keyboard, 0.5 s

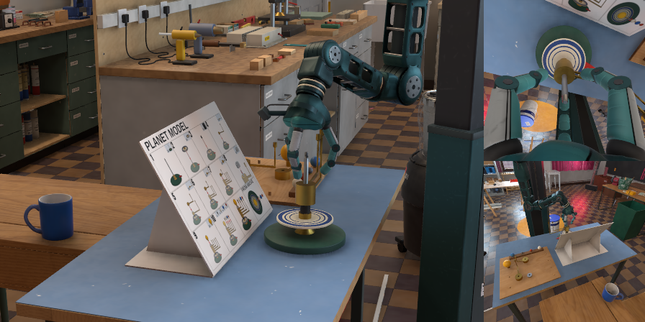R 138 479 1666, 0 100 1, 50 -1 86, 61, tips 0 -39 152, 34 19 152, -33 19 152. Base. Camera 647, 0 27 96, 100 0 0

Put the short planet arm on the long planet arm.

> a31 r70 w33 k7 e8 j8 x1
